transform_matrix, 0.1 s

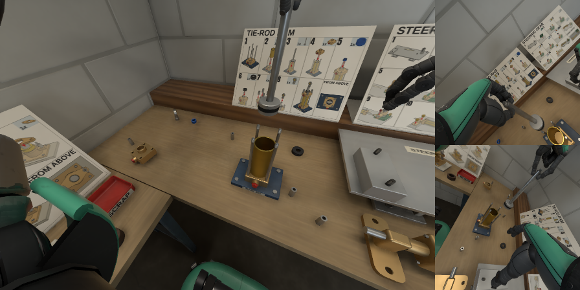R 443 -184 1121, 1 0 -100, 34 94 0, 96, tips 15 -12 123, 24 105 124, 6 106 125, -10 40 66, -22 39 60. L 485 63 1248, 13 -4 -99, -97 22 -14, 7, tips 16 -35 124, 23 -58 125, 6 -57 125, -10 -43 56, -22 -42 51. Base. Head 24 36. Camera 154 36 1256, 63 33 -71, 40 -91 -7
right matrix: -0.940 0.342 0.009 0.443 0.342 0.940 0.000 -0.184 -0.009 0.003 -1.000 1.121; gripper: 0.096; thumb: 0.015 -0.012 0.123; index: 0.024 0.105 0.124; middle: 0.006 0.106 0.125; ring: -0.010 0.040 0.066; little: -0.022 0.039 0.060
left matrix: -0.224 -0.965 0.133 0.485 -0.975 0.221 -0.036 0.063 0.005 -0.138 -0.990 1.248; gripper: 0.007; thumb: 0.016 -0.035 0.124; index: 0.023 -0.058 0.125; middle: 0.006 -0.057 0.125; ring: -0.010 -0.043 0.056; little: -0.022 -0.042 0.051
base: 0.000 0.000 0.000
head: 0.420 0.630

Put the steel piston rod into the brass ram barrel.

right matrix: -0.940 0.342 0.010 0.442 0.342 0.940 -0.001 -0.184 -0.010 0.003 -1.000 1.121; middle: 0.005 0.106 0.125; ring: -0.010 0.040 0.067; little: -0.021 0.039 0.060
left matrix: -0.238 -0.963 0.129 0.456 -0.971 0.236 -0.033 0.055 0.001 -0.133 -0.991 1.253; gripper: 0.000; thumb: 0.016 -0.052 0.118; index: 0.022 -0.050 0.122; middle: 0.006 -0.049 0.121; ring: -0.011 -0.042 0.056
